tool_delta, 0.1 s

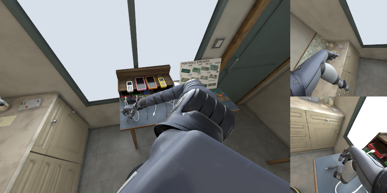R -142 715 389, -20 94 -28, -87 -4 50, 8, tips 17 31 106, 18 63 108, 7 44 74, -10 40 66, -22 39 60. L -479 237 214, 0 100 0, 79 0 -61, 96, tips 15 12 123, 21 -106 124, 4 -106 125, -13 -107 122, -28 -104 102. Base. Head -53 50. Camera 757, 0 76 65, 100 0 0

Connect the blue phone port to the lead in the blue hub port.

R500499502503500492501t500499500i499500500m500500499r500500499l501500500 L500501499 B500500500
